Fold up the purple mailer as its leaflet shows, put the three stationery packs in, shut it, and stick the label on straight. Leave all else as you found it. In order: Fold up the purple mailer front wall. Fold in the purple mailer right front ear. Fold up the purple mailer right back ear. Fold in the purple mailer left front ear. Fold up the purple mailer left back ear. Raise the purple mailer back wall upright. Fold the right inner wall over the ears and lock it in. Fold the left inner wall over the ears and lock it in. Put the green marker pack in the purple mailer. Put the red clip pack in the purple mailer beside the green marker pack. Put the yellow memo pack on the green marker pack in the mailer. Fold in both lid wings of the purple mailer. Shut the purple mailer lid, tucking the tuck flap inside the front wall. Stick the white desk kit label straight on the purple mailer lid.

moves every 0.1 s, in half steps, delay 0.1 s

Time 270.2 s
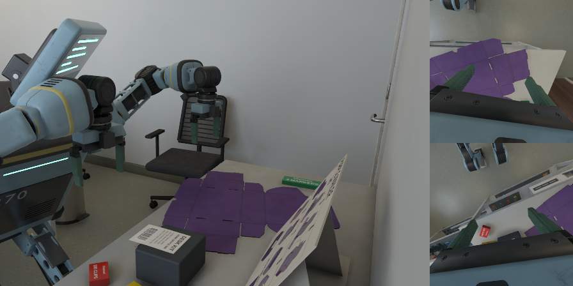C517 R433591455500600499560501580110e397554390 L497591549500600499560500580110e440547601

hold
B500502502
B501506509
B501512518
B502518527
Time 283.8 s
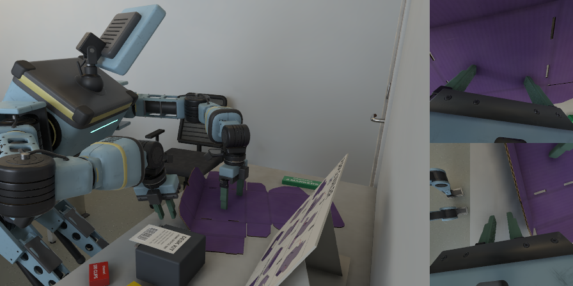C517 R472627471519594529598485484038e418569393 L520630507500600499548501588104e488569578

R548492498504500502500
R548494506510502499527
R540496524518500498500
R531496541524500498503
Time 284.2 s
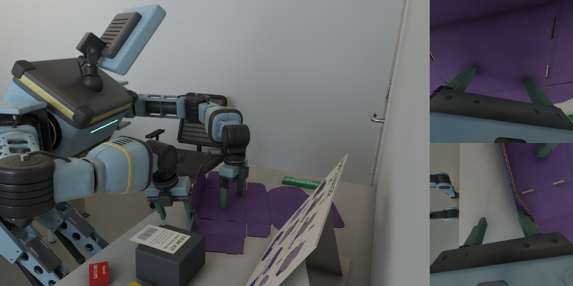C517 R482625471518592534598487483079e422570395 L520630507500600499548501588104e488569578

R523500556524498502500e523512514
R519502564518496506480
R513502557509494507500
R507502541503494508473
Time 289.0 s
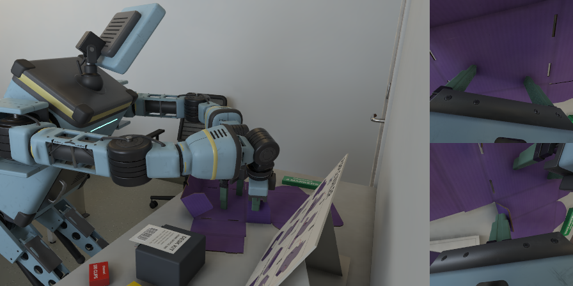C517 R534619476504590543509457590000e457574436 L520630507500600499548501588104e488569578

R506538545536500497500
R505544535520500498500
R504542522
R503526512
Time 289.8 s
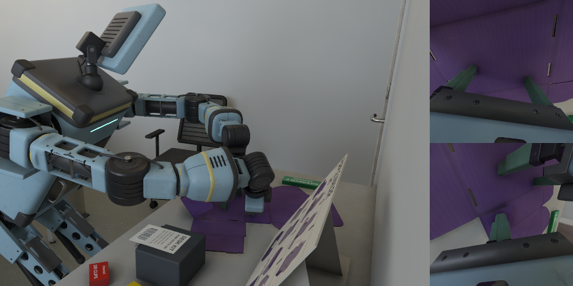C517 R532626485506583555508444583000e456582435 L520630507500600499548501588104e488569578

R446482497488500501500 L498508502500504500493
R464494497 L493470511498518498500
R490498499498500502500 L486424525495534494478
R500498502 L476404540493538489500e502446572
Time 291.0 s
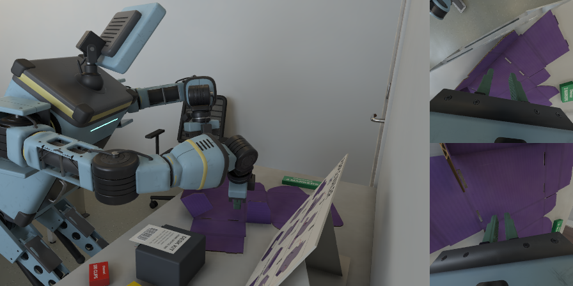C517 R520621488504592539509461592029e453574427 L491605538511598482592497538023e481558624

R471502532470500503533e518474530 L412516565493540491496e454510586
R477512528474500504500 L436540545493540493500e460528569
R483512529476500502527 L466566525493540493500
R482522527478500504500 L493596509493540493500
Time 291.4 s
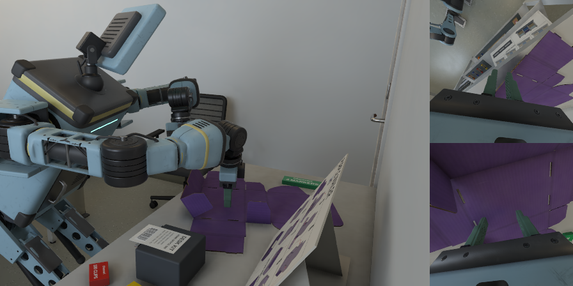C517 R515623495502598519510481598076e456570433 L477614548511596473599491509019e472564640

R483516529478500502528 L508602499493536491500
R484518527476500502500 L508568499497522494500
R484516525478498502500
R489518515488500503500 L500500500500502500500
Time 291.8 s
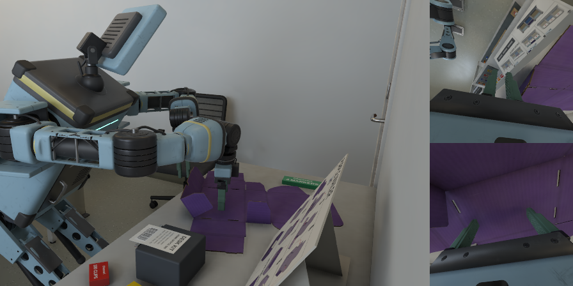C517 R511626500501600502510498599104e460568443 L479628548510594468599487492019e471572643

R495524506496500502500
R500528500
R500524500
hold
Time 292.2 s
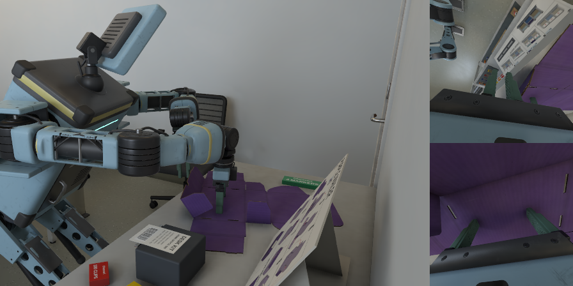C517 R511630501500600499510501599104e460569444 L479627548510594468599487492019e471572643

R500514500
L502502498
hold
hold
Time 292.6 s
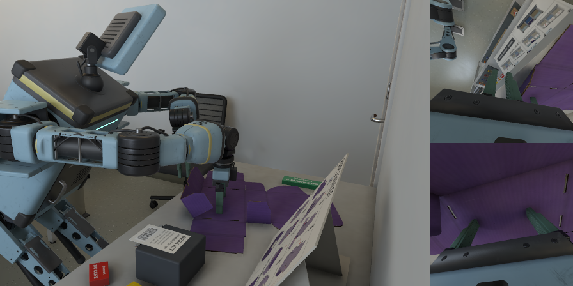C517 R511630501500600499510501599104e460569444 L479628548510594468599487492019e471572642

hold
hold
L504500500
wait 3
L530496499500498500520
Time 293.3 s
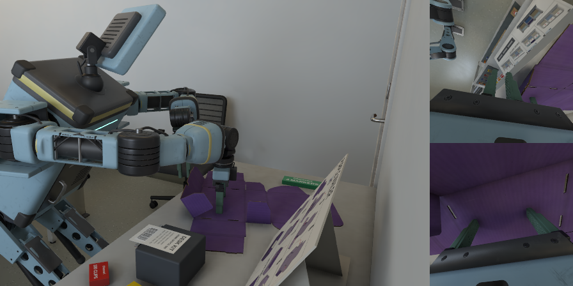C517 R511630501500600499510501599104e460569444 L479628548510594468599487492019e471572642

R500516500 L558492497498496500540e502488496
L563490491494496501500
L554492485490498501540
L537496469482500502529
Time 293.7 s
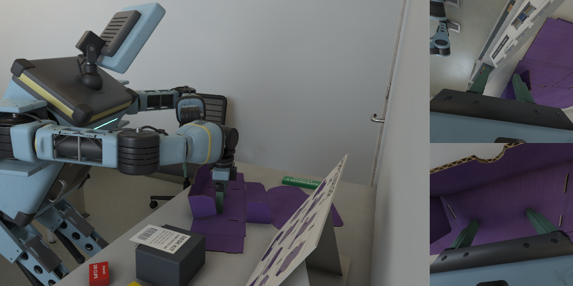C517 R511630501500600499510501599104e460569444 L490626546510593464599487494066e471571641

L522498452476500504510
L511500441477502506500
L503502436485504509480
L501502444493504509500
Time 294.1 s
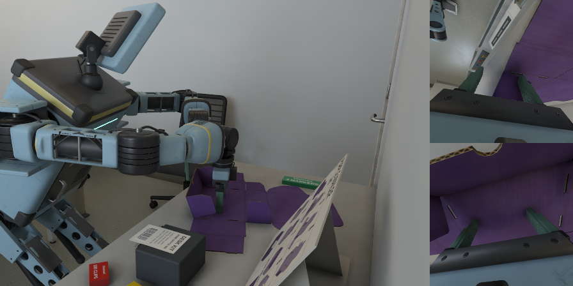C517 R511630501500600499510501599104e460569444 L493625534505587451599491495062e474575637

L500500458497506510473
R500516502 L500498472499506510500
L502498482501504508472
L505496490501504506500e509492485
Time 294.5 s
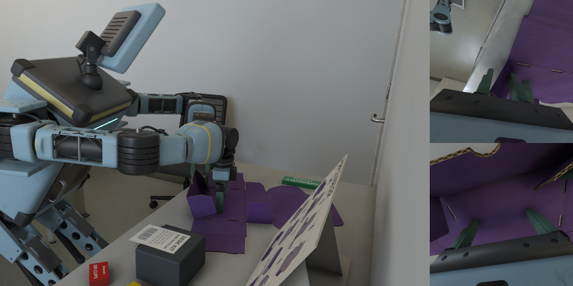C517 R511630501500600499510501599104e460569444 L493625527498587450600498491021e478576630

L505498494499504506500
L502498496
L500496498500500502511
L502486504
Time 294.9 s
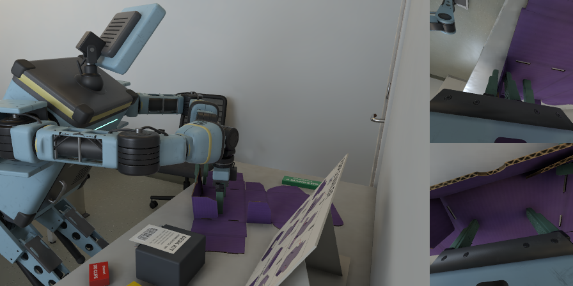C517 R511630501500600499510501599104e460569444 L494624527495587450599500490022e479575629

L505470514
L512440529502498502500
L520418542504490502493
L538432553509468507500e484456527
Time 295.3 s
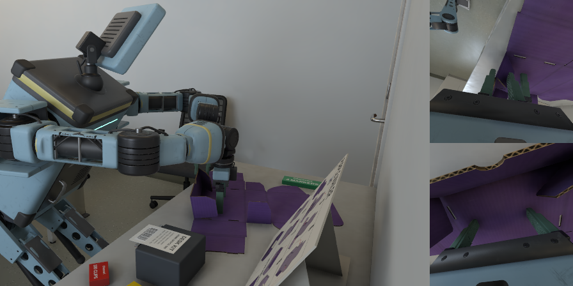C517 R511630501500600499510501599104e460569444 L496612532496587451600501493019e477570633

L557464561515446513492e486460519
L571496560521430518500
L582518555525422518496
L588532546525418518500
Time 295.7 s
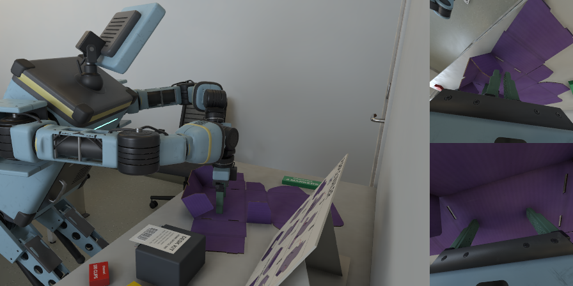C517 R511630501501600499510501599104e460569444 L510609545505593465590510541005e476564635

L591542538524416520495
L592548532524416520500e531492440
L592552526527418518500
L587552514525422516500
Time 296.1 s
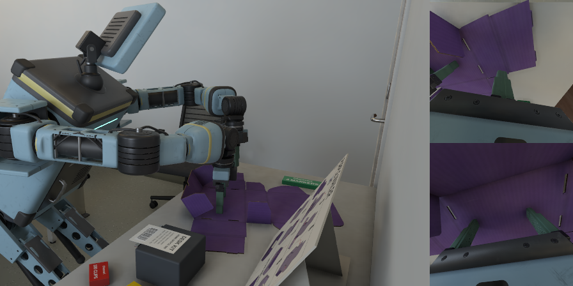C517 R511630501501600499510501599104e460569445 L530619553506599487547509588000e482563623

L578554503521428516500
L558548497515448511500
L528536496508476505500
L508528499
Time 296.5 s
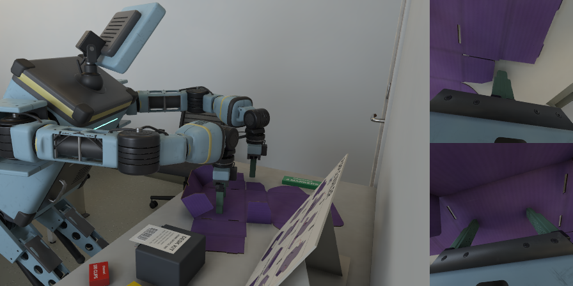C517 R511630501500600499510501599104e460569445 L542629553499600499510501599000e487567607

L502524500
L500518498
L500510498
hold
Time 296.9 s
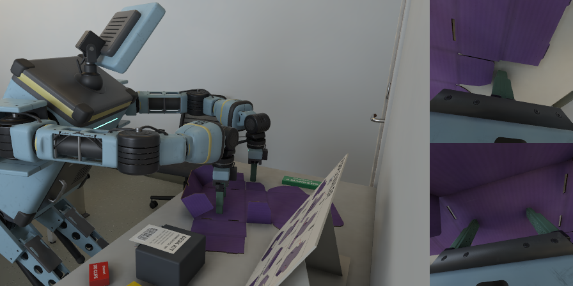C517 R511630501501600499510501599104e460569445 L542631553500600500510500599000e487569607

hold
L503506492
L503504486
L504502480500500500500
L502498480500498500500
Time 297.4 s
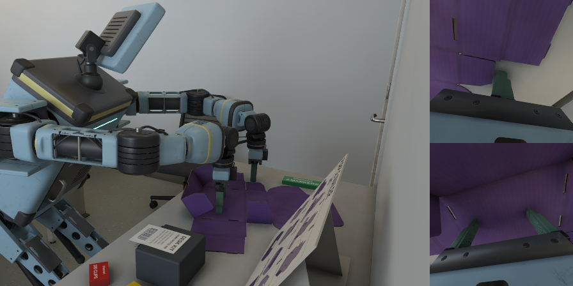C517 R511630501501600499510501599104e460569444 L542631552500600500510500600000e487569605

L501484484
L499468484e501476492
L498456476494502501500
L497450466490502501500
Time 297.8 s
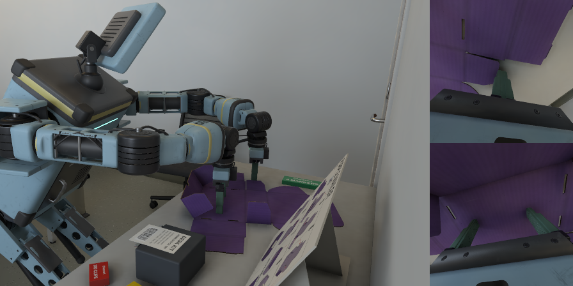C517 R511630501500600499511501599104e460569444 L542627550500600500509500600000e488565604

L494458453484502503500
L493472441476502504500
L492490433465502505500
L494502433459500505500
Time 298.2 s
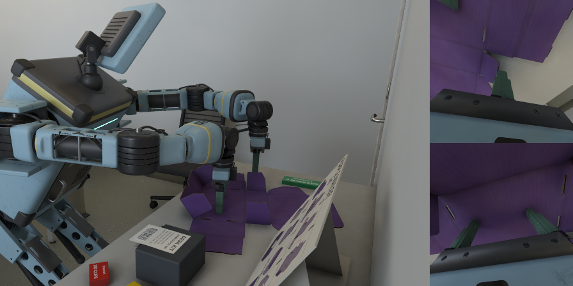C517 R511630501500600499511501599104e460569444 L541618540498599487509513599000e488565602

L497508440451500504500
L497518444448500504500e495548530
L496532449453500504500e494552524
L498540454464500503500e497552506
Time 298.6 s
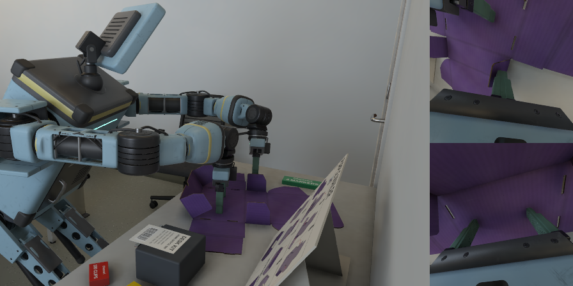C517 R511630501500600499511501599104e460569444 L540621527496588453508547588000e487575607

L499542464480500502500
L498540476
L499526488
L505508494500504496500
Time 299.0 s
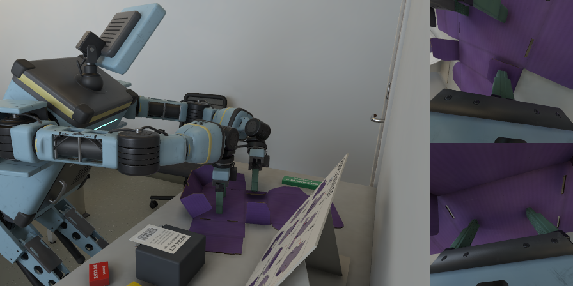C517 R511630501500600499511501599104e460569444 L539628521495582443507558581000e487581606

L525494494498518472500
L547480494495532445500
L554480499494542431500e496498518
L552488504494544425500e494506528
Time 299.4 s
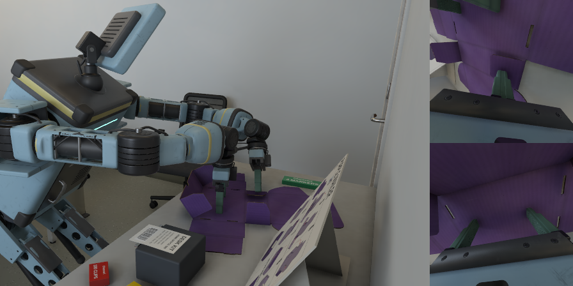C517 R511630501500600499511501599104e460569444 L545625520507580440536554576000e486581607

L550494506494544425500e492518527
L547498508494544425500e487530529
L536504521492542427500e480538540
L521510536494540433500
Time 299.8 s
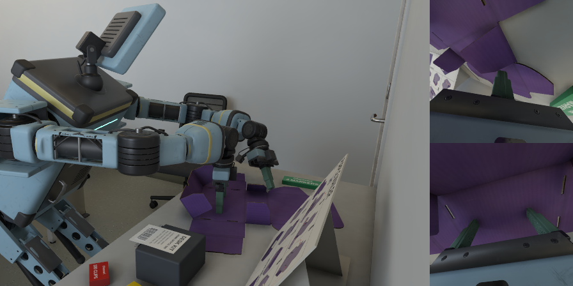C517 R511630501500600499511501599104e460569444 L555624522528567432581522555000e484586614

L501506530496526455500
L483504513
L480492500498506496500
L484484501496510498500
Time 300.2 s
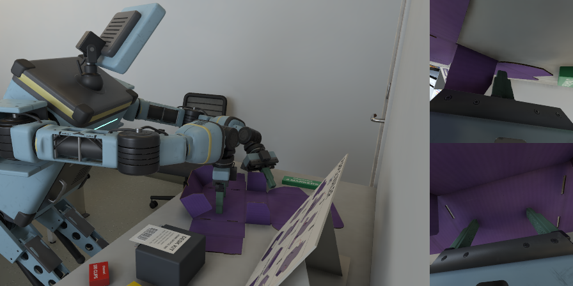C517 R511630501500600499511501599104e460569444 L554625527534557425591500541000e480590622

L484478499494512497500
L478476498492514499500
L472472498490518499500
L464472499490520499500
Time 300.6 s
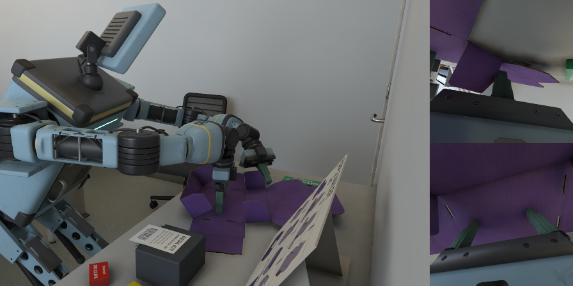C517 R511630501500600499510501599104e460569445 L551620527528553420595500533000e479592624

L460472499490522499500
L456476496490522499500
L452482498488520503500
L444488497487520509500e488512517
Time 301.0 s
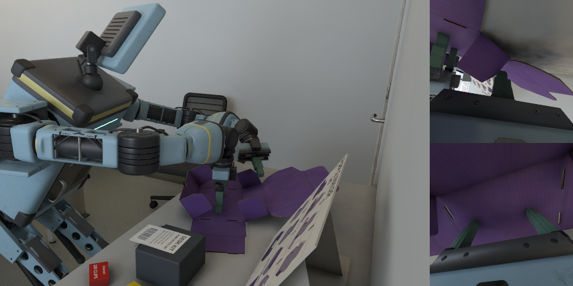C517 R511630501500600499510501600104e460569445 L543613527517546413598500519000e476594627

L442498497489516515500e488510517
L440504495490512519511
L442508495494510520500
L448508498496508520522
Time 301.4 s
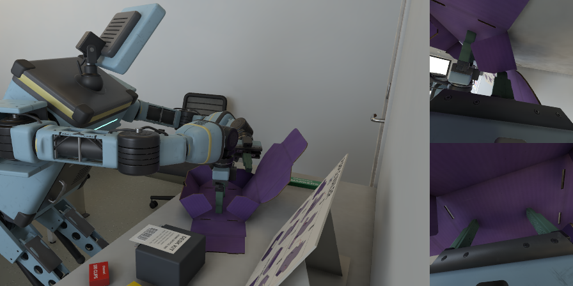C517 R511630501500600499510501600104e460569444 L532611527505539408599510509010e473596632

L452506494496506520500
L458504496497506516520
L460504499497506512500
L460508501497506508525
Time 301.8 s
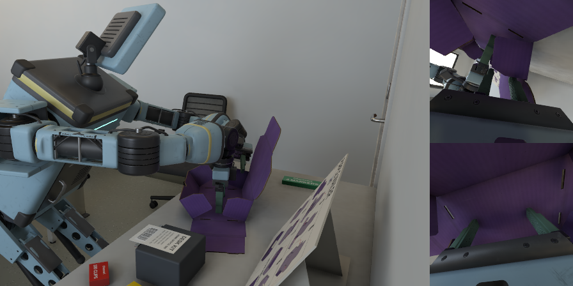C517 R511630501500600499510501600104e460569444 L522610527497535407598521505045e471598634

L462510501498506504500e489502515
L464514501498506502528e489502515
L464514499498508500500
L464518499500508500529
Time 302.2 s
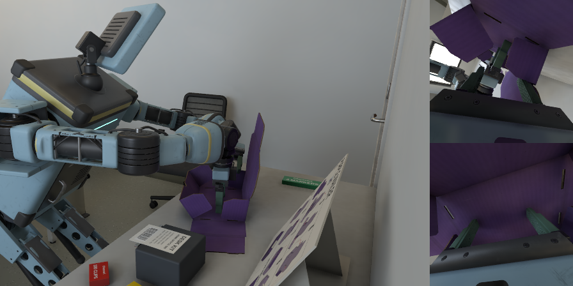C517 R511630501500600499510501600104e460569444 L514609527494533406598520501086e468598638

L470524499501508492500
L480534500499510484510
L494534499499510486500
L508532497503508492484
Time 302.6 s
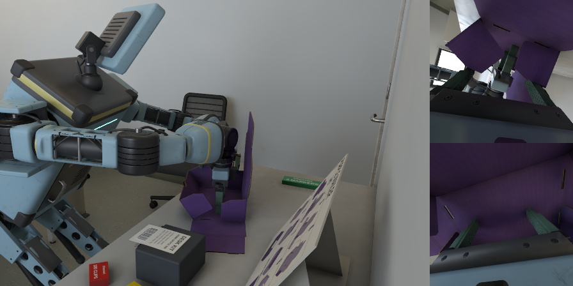C517 R511630501500600499510501600104e460569444 L509611527492531405599509495110e466600639

L512538495505506492500
L513540493503504490470
L511540493503506486500
R502510498502500500491 L509538493503506486483
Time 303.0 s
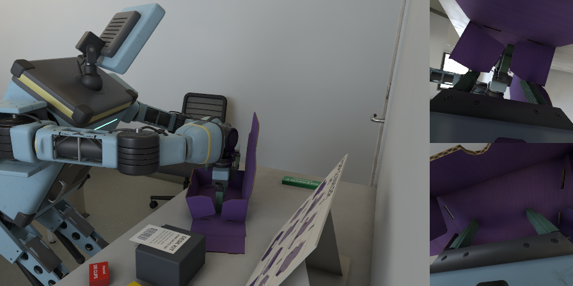C517 R511630501500600499510501600104e460569444 L512612527491531405600503492078e467602637

R503472492 L505538494
R503424484502500500480 L502530496504500496500
R504398472 L500528500504500498500
R501408462500500500477
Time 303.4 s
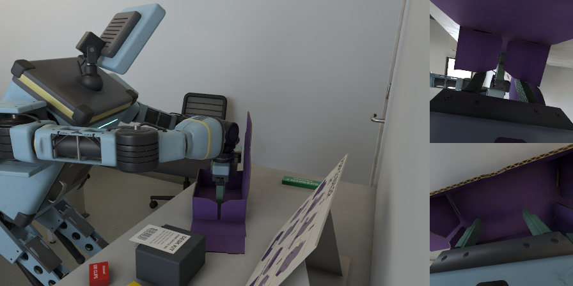C517 R511619499501600500510500600079e459563441 L513613526491531405599497489061e467603636

R498428448
R498446432500498500472
R495470413e473484439
R495490399500500502473e465490435
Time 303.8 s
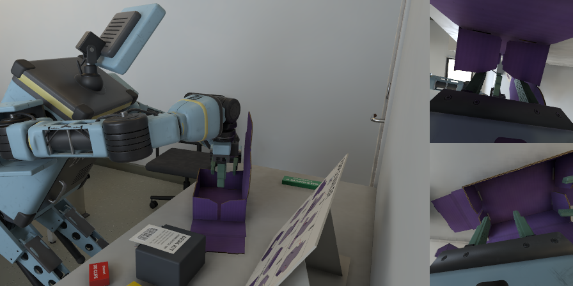C517 R510605486501600500509500600038e454557431 L513613526491531405599496489061e467603636

R495502389
R496508387500500500477
R493518389500498500500
R495530393
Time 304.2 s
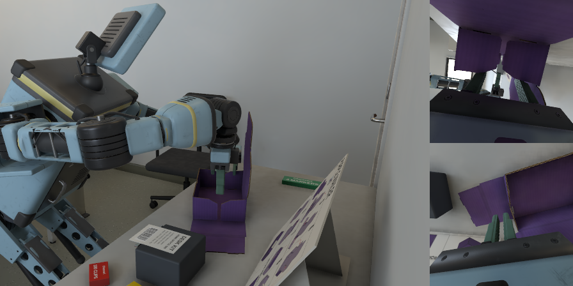C517 R508605462501600500509500600000e445558416 L513613526491531405599496489061e467603636

R496552405
R495572413
R495584419
R497584423
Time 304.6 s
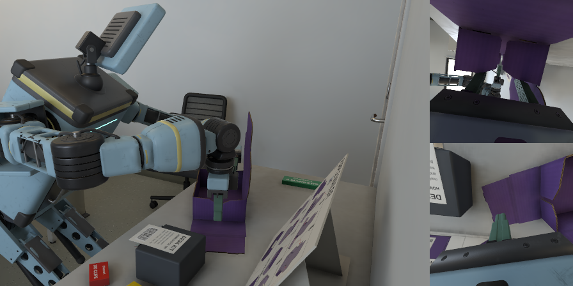C517 R507617442500600500508500600000e437566406 L513613526491531405599496489061e467603636

R500564452e483518485
R502538482e496510496
R502524500498498500500e500508500
R502524502
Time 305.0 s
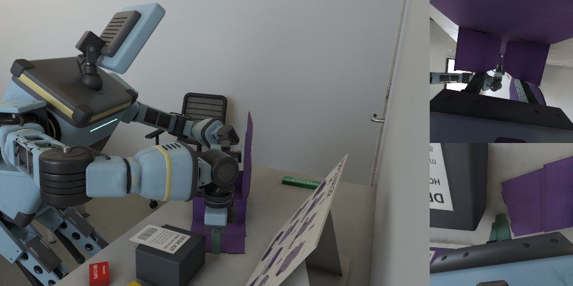C517 R506629433500600500508500600000e435569404 L513613526491531405599496489061e467603636

R504514502500500500500
R502508500
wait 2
R504506504500498500500
R503504510
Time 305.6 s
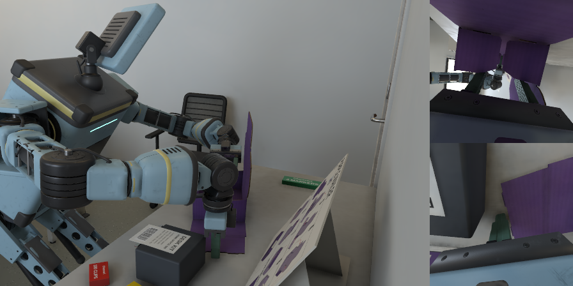C517 R506630434500600500508500600000e436570405 L513613526491531405599496490061e467603636

R505502514500496500500
R505500516504496500500
R505486510516498499500
R503472508530500499500
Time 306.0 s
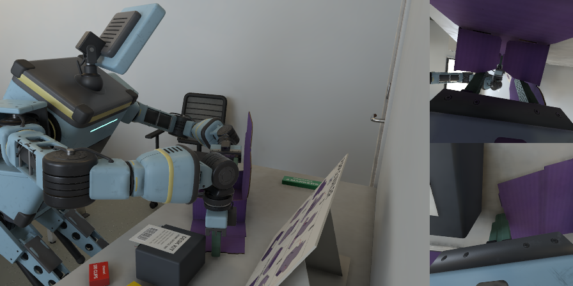C517 R506630435500600500505500600000e436570405 L513613526491531405599496489061e467603636

R503462512544500498500
R503456516556500497500
R504450528560500497500
R505450537558500497521
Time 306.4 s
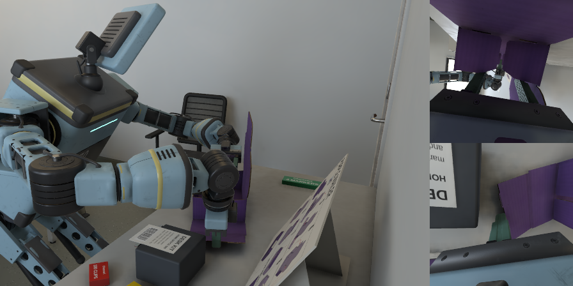C517 R506622437502594535505465593000e431573401 L513613526491531405599496489061e467603636

R505464537546500498500
R503480530534500497537
R503490530528500498500
R503494530524500500529
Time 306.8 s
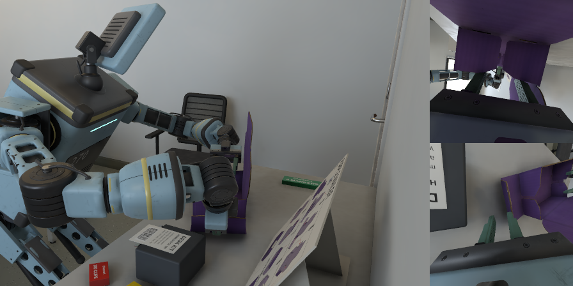C517 R507615444504578562504438578040e429577400 L513613526491531405599496489061e467603636

R505494537522500500500e502510502
R504494543522500498528
R506498549522500498500
R505500555522500500511
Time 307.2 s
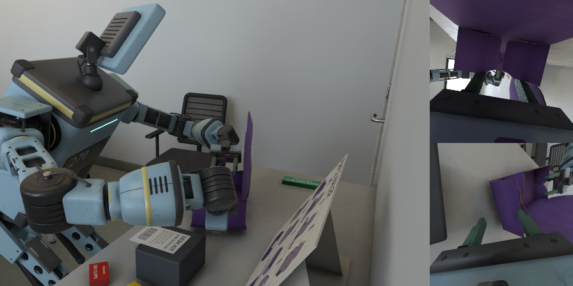C517 R507613452504566575503425566082e429581400 L513613526491531405599496489061e467603636

R504498567520500500500
R505498577514500499485
R505498579502500500500
R506500575490500501469
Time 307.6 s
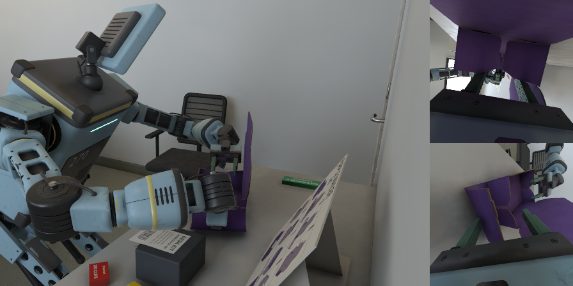C517 R508613466504557582503418557075e432584403 L513613526491531405599496489062e467603636

R505504561480500502500e527472518
R504516552474500502486
R505520537466506495500
R506520523461512489497
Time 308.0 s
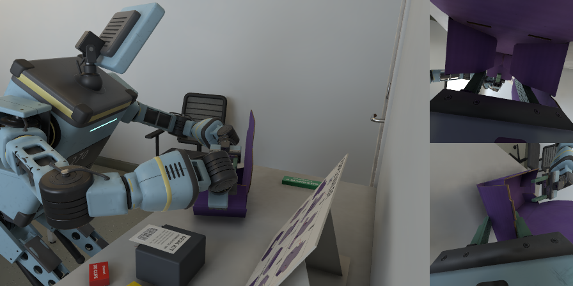C517 R509611476506571570503429571044e436576406 L512614527490532406599498488063e467602636

R509518515459514482500
R511518513460512480500
R515520513460510478500
R515522513460510476500
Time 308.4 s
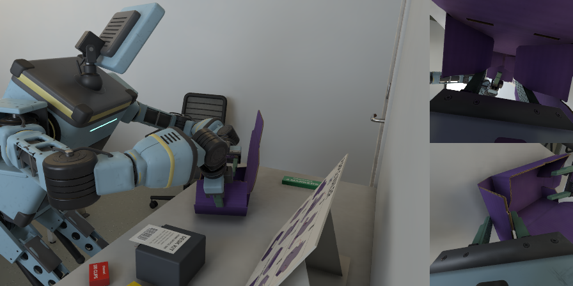C517 R510613477521588544504455589042e439567407 L513614527490532406599498489063e467602636

R513524511460510476500
R515526509460508476495
R519530508462506475500
R518534506464504475494
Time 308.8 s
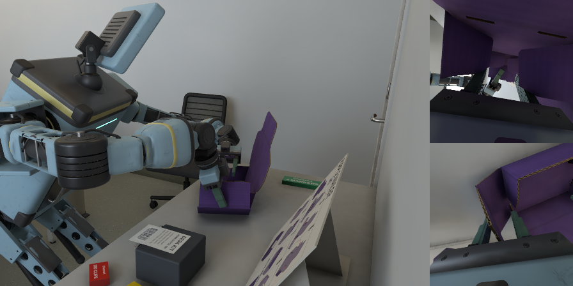C517 R513616478539591512505485599039e443561413 L512614527489532406599499488063e467602636

R518540500470502475500e522494528
R517536489476500478496e516502521
R511526491481500488500
R505514494488500495486
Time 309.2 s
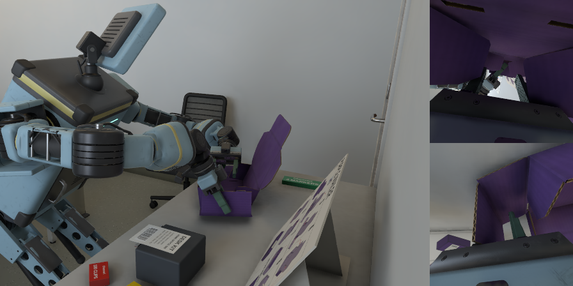C517 R516623477553584493505505600032e447561418 L513615526491533406599497489063e467603636

R503504494498500498500
R500502496506500501489
R501500494510500499500
R500498498514500499500
